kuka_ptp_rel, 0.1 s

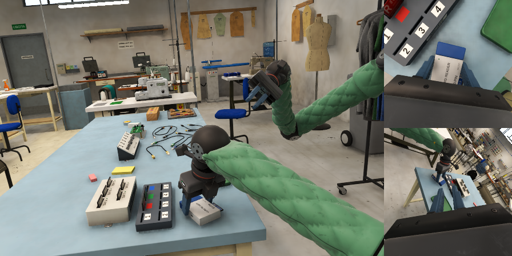R joints 39 37 -30 135 -127 64 -38, 664 -50 246, 58 74 -35, 64 -14 76, 20. L joints 51 37 -46 98 -114 86 -13, 857 173 20, 22 -34 -91, -84 -54 0, 62. Torso joints 596. Camera 817 818 404, 5 -97 -26, -100 -3 -8

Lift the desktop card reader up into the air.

R: PTP_REL {A1 0.83, A2 -0.79, A3 -1.35, A4 -0.42, A5 -1.24, A6 0.38, A7 -1.04}
L: PTP_REL {A1 0.49, A2 0.09, A3 0.43, A4 0.27, A5 0.88, A6 0.59, A7 0.32}
L: GRIP(52.0)
